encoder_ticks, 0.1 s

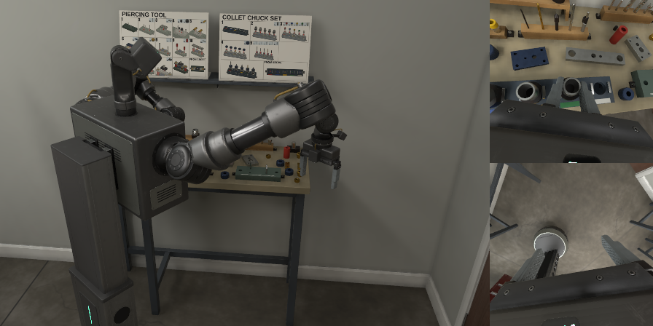R joints -32 131 31 111 -69 28 138, 454 -442 317, 0 0 -100, 0 -100 0, 110. L joints 96 37 -127 121 -72 -52 19, 543 342 107, 61 26 -75, 38 -92 0, 30. Torso joints 860. Base. Camera -646 -1126 1032, 65 60 -46, 68 -73 1
1681,3536,2404,3308,1260,2369,3620,110,3143,2463,607,3420,1232,1455,2265,30,860,0,0,2048

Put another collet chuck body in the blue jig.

1682,3536,2404,3309,1259,2369,3621,110,3135,2463,607,3416,1237,1447,2260,0,861,0,0,2048
